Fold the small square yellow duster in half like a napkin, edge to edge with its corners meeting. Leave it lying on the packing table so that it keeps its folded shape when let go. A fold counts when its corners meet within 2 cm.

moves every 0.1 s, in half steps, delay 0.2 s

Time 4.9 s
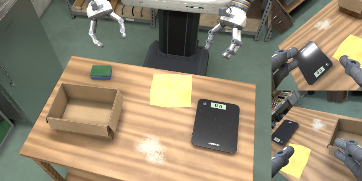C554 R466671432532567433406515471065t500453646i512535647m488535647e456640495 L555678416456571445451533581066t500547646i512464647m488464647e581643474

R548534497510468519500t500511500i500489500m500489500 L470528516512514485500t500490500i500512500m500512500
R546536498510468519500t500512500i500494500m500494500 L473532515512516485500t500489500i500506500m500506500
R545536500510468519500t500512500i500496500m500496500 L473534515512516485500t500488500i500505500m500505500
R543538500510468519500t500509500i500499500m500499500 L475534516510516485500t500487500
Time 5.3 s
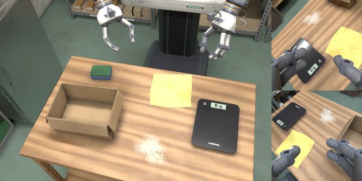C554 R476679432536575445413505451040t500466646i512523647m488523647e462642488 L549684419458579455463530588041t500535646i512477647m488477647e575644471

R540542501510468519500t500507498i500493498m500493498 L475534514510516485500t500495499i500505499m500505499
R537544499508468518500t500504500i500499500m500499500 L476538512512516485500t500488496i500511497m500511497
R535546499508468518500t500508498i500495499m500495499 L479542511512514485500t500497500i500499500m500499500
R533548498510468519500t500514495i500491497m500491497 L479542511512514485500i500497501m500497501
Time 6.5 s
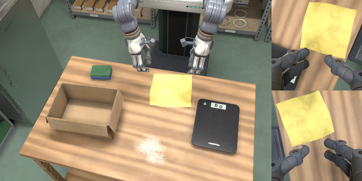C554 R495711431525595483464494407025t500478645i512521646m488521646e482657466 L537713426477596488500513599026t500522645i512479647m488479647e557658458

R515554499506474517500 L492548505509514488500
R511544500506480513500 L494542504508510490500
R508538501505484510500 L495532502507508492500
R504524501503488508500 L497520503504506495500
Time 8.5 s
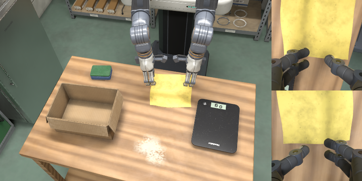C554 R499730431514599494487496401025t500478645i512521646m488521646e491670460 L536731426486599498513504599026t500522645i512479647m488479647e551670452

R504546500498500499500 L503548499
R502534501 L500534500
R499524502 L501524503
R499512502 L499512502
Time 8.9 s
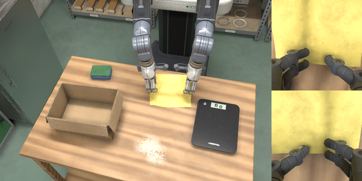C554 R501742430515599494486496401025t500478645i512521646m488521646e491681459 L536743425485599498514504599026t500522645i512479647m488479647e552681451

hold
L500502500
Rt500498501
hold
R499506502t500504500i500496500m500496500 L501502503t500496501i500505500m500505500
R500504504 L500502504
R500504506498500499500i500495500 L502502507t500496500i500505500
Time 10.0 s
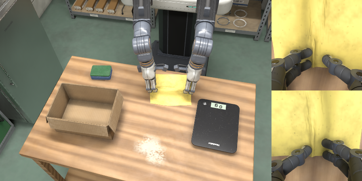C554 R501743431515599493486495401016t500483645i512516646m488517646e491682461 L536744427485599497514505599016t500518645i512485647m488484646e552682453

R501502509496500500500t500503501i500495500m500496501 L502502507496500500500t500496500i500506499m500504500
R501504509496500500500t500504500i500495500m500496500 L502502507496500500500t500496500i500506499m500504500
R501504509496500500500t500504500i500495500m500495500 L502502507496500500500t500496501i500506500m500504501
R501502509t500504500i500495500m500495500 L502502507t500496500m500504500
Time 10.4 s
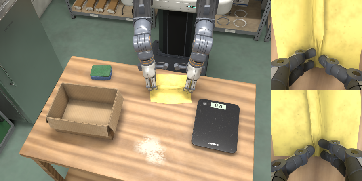C554 R501743433514598489486491401005t500489645i512509647m488512647e492682465 L537744428484599494514508599002t500511645i512493647m488490646e553682456

Rt500503501i500495500 L500502506t500496500i500505500m500504500
Rt500503501i500495500m500496501 Lt500495500m500505500
Rt500504500i500495499m500496500 L499500502
R499502502t500505500m500495500 Lt500500499m500503500
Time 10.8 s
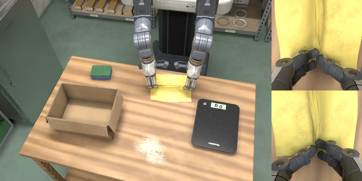C554 R501743434514598488486490401000t500493645i512505647m488508646e492682466 L537744429484598493514510599000t500507646i512496647m488493647e553682458

Rt500502499i500496499m500496499 Lt500488494i500511495m500509496
R499502502t500512494i500490496m500491496 L499500502t500478487i500519490m500517491
R499500502t500522487i500482491m500482491 L501496503t500471482i500524486m500522488
R499494502t500529481i500477487m500477487 L501492503
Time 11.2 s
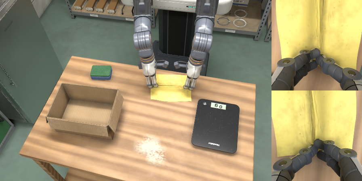C554 R501743434514598488486490401000t500494646i512502647m488506647e492682467 L537744429484598493514510599000t500504645i512500646m488495647e553682458

R499484502i500480488 L500484500i500520488
R499476502t500524484m500482490 L500476500t500483489i500516491m500512493
R499468502t500517490i500486492m500488494 L501468503t500489494i500511494m500507496
R499470502t500511494i500491495m500492497 L501470503t500492496i500509496m500505498
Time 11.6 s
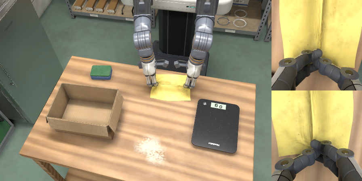C554 R501741434514598488486490401000t500501643i512497645m488500644e492680467 L537741429484598493514509599000t500500643i512501646m488500644e553680458

Rt500508496i500494497m500495498
Rm500494497
hold
Ri500493496
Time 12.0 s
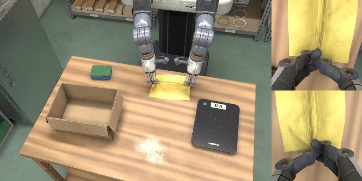C554 R501737434514598488486490401000t500499644i512498645m488501645e492677467 L537738429484598493514509599000t500501644i512500647m488499645e553677458

R500494500 L500494500
R498478489491500501500 L498478489491500501500
R496460473481500504500 L496460473481500504500
R493444457473500504500 L493444457473500504500
R492440443468500505500 L492440443468500505500
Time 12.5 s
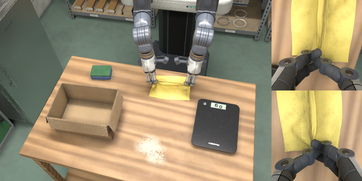C554 R501733431513598483486484402000t500499644i512498645m488501645e492675467 L536734426483598487514515598000t500501644i512500647m488499645e553674459

R489444429464500505500 L491444430464500505500
R487452422461500506500t500511494i500491496m500492496 L489452423462500504500
R491470434461500506500 L491470434459500506500t500488493i500512493m500509495
R494490461464500505500t500513493i500489495m500490495 L494490461462500504500t500485491i500514492m500511494
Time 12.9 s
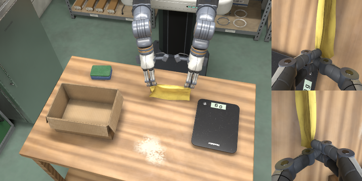C554 R499724419511592463487465407000t500500644i512498645m488501645e492670467 L535725414480593468513534593000t500501644i512500647m488499645e553670459

R502520516471500504500t500516491i500487493m500488494 L502522516468500505500t500483490i500516491m500513493
R508546561480500503500t500515491i500488493 L507546559480500503500t500481488i500517490m500514492
R513564582493500502500t500509495i500493496m500493497 L511564582496500500500t500505502i500495501m500496502
R510570575509500499500 L510568575509500499500
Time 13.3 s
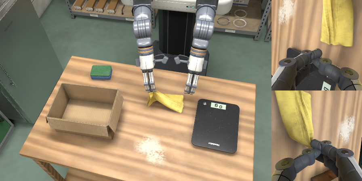C554 R499726416508582443489444418000t500500644i512497645m488501645e493676477 L535727412478582447511556582000t500500643i512501646m488500645e555676469

R509560555520500497500 L508560557520500497500
R506544539526500495500 L506544539525500497500t500497499i500502498m500502499
R505526526523500496500t500511494i500491496m500492496 L503528525523500496500t500497498i500503498m500503498
R502518518518500498500t500510495i500492496m500493496 L504518519519500496500t500499499i500501499m500501499
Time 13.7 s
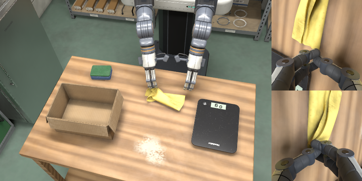C554 R500738428509587451488452413000t500500644i512498645m488501646e494683484 L536739424479587455512548587000t500502644i512498646m488498646e556683475

R502510511511500500500 L502508511511500498500t500501500i500500499m500499500
Lt500503501i500498501m500498501
L499498502
Li500499500m500498500
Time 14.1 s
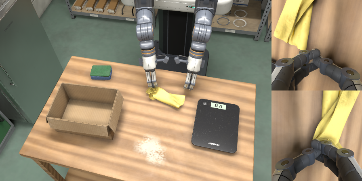C554 R501741431510591459488460409000t500500644i512498646m488501645e494684482 L537742426480591463513540591000t500502643i512498646m488497646e555684473

Li500498500m500498500
Lt500503500
Lt500502500
L500496500t500503501
L499484497503506499500t500508501i500493501m500493501
L498470495508512497500t500517502i500485502m500485502
L492460486513520494500t500522502i500480502m500480502
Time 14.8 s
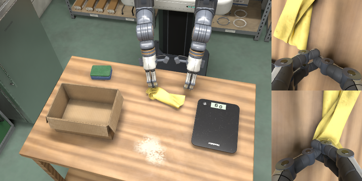C554 R501741431510591459488460409000t500500644i512498646m488501645e494684481 L536741426480591464514539591000t500503643i512497645m488497645e555683472

L487460478516524493500
L482466469517526494500t500508500
L479474466518526492500t500502501i500497500m500497500
L476482463518528492500
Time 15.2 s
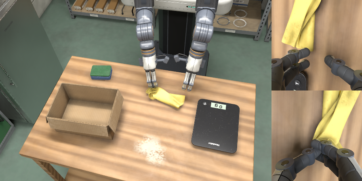C554 R501741431510591459488460409000t500500644i512498646m488501645e494684481 L534734422479595476529529591029t500524645i512478647m488478647e553676461

L476492463518528492500t500499501i500501500m500501500
L477504465518528492500t500499500
L477512465518528492500t500499500
L479524466518528492500
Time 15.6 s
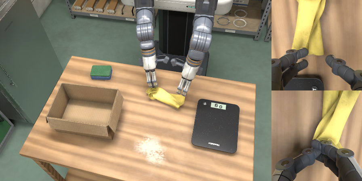C554 R501741431510591459488460409000t500500644i512498646m488501645e494684482 L530733415482598493548515587029t500524646i512478647m488478647e548673444

L482534469517524494500t500499500i500501499m500501499
L486540480510516495500t500499500
L493536491
L497528501500500500500
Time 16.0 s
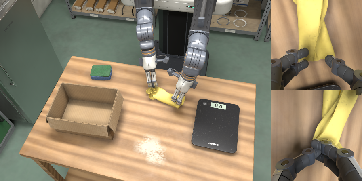C554 R501741431510591459488460409000t500500644i512498646m488501645e494684482 L526739409486599506562504579027t500523646i512479647m488479646e542678430

L501520503
L501510503497498501500
hold
hold
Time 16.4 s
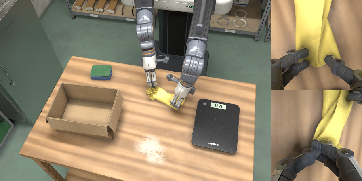C554 R501741431510591459488460409000t500500644i512498646m488501645e494684481 L526744409486599506562504579026t500522645i512479646m488479646e542682429

hold
L501500503t500496500i500504500m500504500
L502500505
L503500508497500501500t500496500i500504500m500504500
L505500508t500496500i500505500m500504500
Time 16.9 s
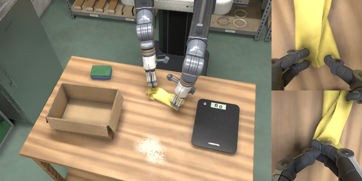C554 R501741431510591459488460409000t500500644i512498646m488501645e494684481 L526744409486599506561504579022t500520645i512481646m488481646e542682430

L505500508497500503500t500496500m500504500
L506500507i500505500m500504500
L506500507497500503500t500497501i500505500m500504500
L506500507497500503500t500497501i500505500m500504500
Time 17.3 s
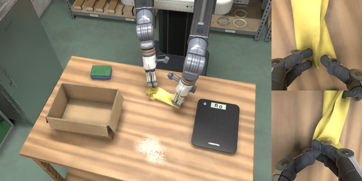C554 R501741431510591459488460409000t500500644i512498646m488501645e494684481 L527744411485599504561506579011t500514645i512486646m488486646e543682432

L505500508497500503500t500497501i500505500m500504500
L503500508t500496500i500505500m500504500
L504500506497498501500t500496500i500505500m500504500
Lt500497501i500505500m500504500
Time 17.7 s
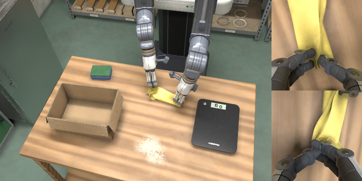C554 R501741431510591459488460409000t500500644i512498646m488501645e494684481 L528744412483599502562509578001t500509645i512492647m488490646e545682435

Lt500496501i500506500m500505500
L501498503t500496500i500507499m500505500
Lt500500499m500506500
Lt500500499i500504498m500508499
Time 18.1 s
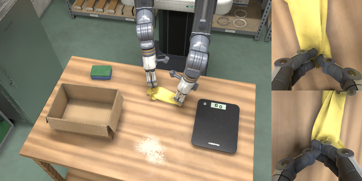C554 R501741431510591459488460409000t500500644i512498646m488501645e494684481 L528744412483598501561510579000t500507646i512494648m488491648e545682436

L500498500t500497499i500505498m500504498
L500494500t500485494i500512495m500510495
L499488502t500475487i500519490m500517490
L499480504t500470481i500525486m500523487
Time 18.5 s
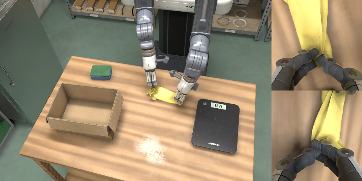C554 R501741431510591459488460409000t500500644i512498646m488501645e494684481 L528744412483599501561509579000t500509646i512495648m488494648e545681436

L498470506
L498464506
L499472504
L499486502
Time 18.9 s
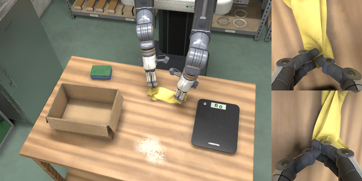C554 R501741431510591459488460409000t500500644i512498646m488501645e494684481 L527739412483598501561510579000t500507646i512496648m488494647e545677436

hold
hold
R497486497501502498500 L500488500499496502500
R495472492 L501478498496490505500
R493460484503504497500 L501468496491486507500
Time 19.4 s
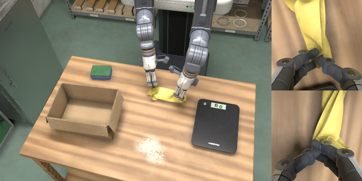C554 R501741431510591459488460409000t500500644i512498646m488501645e494683481 L527737412483598501561509579000t500507646i512496648m488494647e545676436

R493452480503506497500 L502464494488482508500
R490448475504508495500 L501460492490480509500
R490448470503508497500 L500458489490478509500
R488450465503508497500 L499458487487478510500
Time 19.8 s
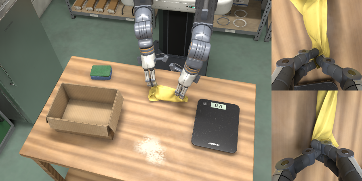C554 R499733427510591460484462409000t500500644i512498646m488501645e493676476 L527731411478597494552517584000t500507646i512496648m488494647e548671440

R487454463501508496500 L499462487487478510500
R487458463501506496500 L501466487488480508500
R488464465503506497500 L501470487491482507500
R490470470503504497500 L501474487491484507500
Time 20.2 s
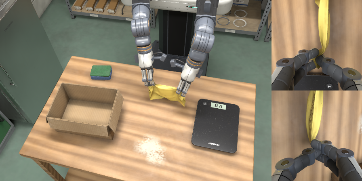C554 R497725421510592462478464409000t500500644i512498646m488501645e491670470 L527725408474595484539525589000t500507646i512496648m488494647e549667442

R492476477501504496500 L500480489493486506500
R494486487 L500486496
L500492500497496501500
hold
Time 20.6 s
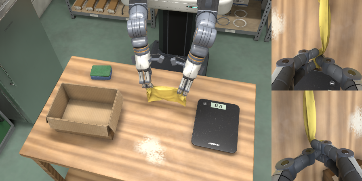C554 R495719414512592463474467409000t500500644i512498646m488501645e488665462 L527720405472593475526532591000t500507646i512496648m488494647e550664445

hold
hold
hold
hold
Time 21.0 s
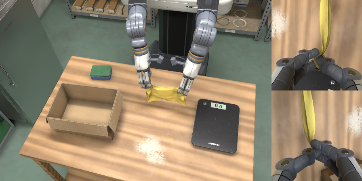C554 R495719414512592463474467409000t500500644i512498646m488501645e488665462 L527719405472592474525533591000t500507646i512496648m488494647e550664445

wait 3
R492494482492500503500 L496496481490500503500
R486492458483500506500 L491494458483500504500
R479496434476500508500 L483496433476500506500
R476502429474500507500 L479502427474500507500
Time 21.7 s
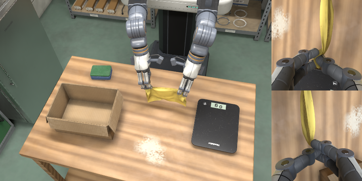C554 R494718410510590458475462411000t500500644i512498646m488501645e488665461 L526719401471591469525538589000t500507646i512496648m488494647e550665444

R487522463473500509500 L489522463471500508500
R503538514473500509500t500512493i500490495m500490496 L504538512473500509500
R520544566481500505500t500515491i500488493m500488494 L518544563483500506500
R525538589t500509495i500492496m500493497 L525540589
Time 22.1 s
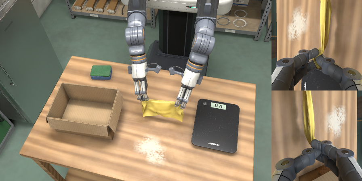C554 R491721401506583445477448418000t500500644i512498646m488501645e487670458 L524722391467583456523553582000t500507646i512496648m488494647e550669442

R527540596 L528540599497500501500
R528542594 L528542594498500499500
R525546579502500501500t500510495m500493496 L521546577503500499500
R519548561504500500500 L517550560505500498500
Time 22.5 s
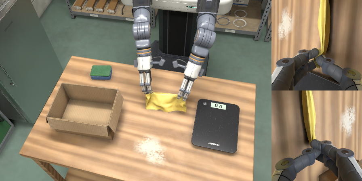C554 R495730417505580440478442422000t500500644i512498645m488501646e492679477 L528730408465580451522558578000t500507646i512496648m488494647e555679460

R513544544508500497500 L513544544508500497500
R508534533508500497500 L508534533508500497500
R505518519 L504516519507500498500
L501504509
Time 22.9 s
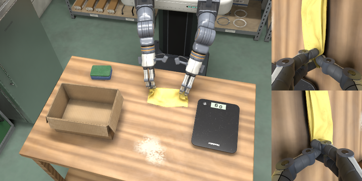C554 R499739429505581442477445420000t500500644i512498646m488501645e495686489 L532740419467582453523555580000t500507646i512496648m488494647e558686472

R499498502502500501500
R499496502
hold
hold
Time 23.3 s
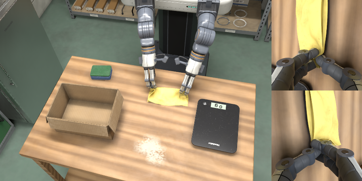C554 R499741430505583444477446419000t500500644i512498646m488501645e495688490 L532742421467583455523553582000t500507646i512496648m488494647e558687473

hold
R501498503t500506496i500496497m500496498 L501500503t500476485i500520488m500519489
R502500505t500492499i500510500m500508500 L502500507t500493494i500503495m500503496
R503500510t500480501i500521501m500520501 L503500510t500515499i500483499m500485499
R502498511t500474502i500527501m500525501 L503498510t500523501i500477500m500479500
R502496511t500476504i500524503m500521502 L503496510t500525501i500476500m500477500
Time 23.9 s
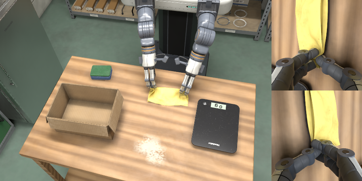C554 R499741431505583444477446419000t500498642i512500644m488503645e495688491 L532742422467583455523553582000t500507644i512495646m488493646e558687474

R503492510t500487501i500515501 L502492511t500513500i500487500m500487500
R505488510t500492500 L504488512t500508501m500495500
R504484512t500492500m500502500 L504484512t500505501
R500470511t500496500 L504470506t500503501m500501500
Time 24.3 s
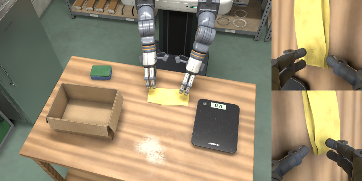C554 R500740433505583444477446419032t500476645i512524647m488526647e496687492 L533741423467583455523553582037t500527644i512473646m488472646e559687475

R496456509498500499500t500499500 L504456501t500499500m500501500
R491438507497500497500t500501500 L508438497
R487424506497500497500 L514424497498498499500
R478414502495502496500t500501500 L521414495497496501500
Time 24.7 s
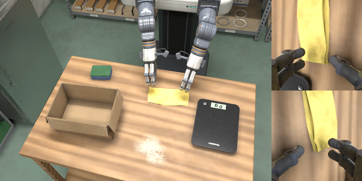C554 R500735434505582444477446419041t500469645i512528647m488528647e496683494 L533736424467583455523553582042t500531646i512472646m488472646e559683476

R468410498491502495500 L528410494
R457412496490504492500 L536412490499494502500
R452416496488504491500 L540416490500494500500
R451428498488504491500 L542426491498492499500
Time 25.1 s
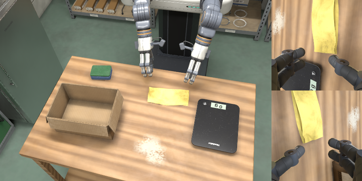C554 R495717435508580440474444422040t500470645i512528647m488528647e489669497 L538718423467582454521554582041t500530645i512472646m488472646e563668476

R454440502488502491500 L542438493498494499500
R460452504490502492500 L536452495498494499500
R470462505492502493500 L529462496
R483478506 L518478498
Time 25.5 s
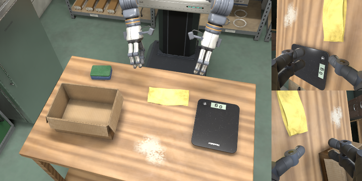C554 R485704434512575434469440426040t500471645i512528647m488528647e481662499 L547704421470582452517554582041t500530645i512472646m488472646e569658475

L508490501499498502500
hold
R500498500 L499498502500500500500
hold
